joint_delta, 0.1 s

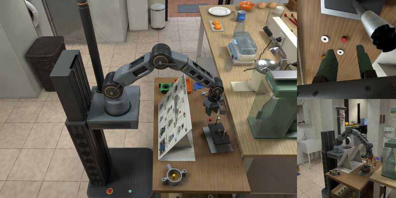R joints 3 47 81 0 51 60, 603 -27 967, 2 0 -100, -89 -46 -1, 38. Torso joints 585. Base. Camera 301 -969 1964, -4 72 -69, 100 2 -4

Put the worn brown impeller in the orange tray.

R530437507499561280524
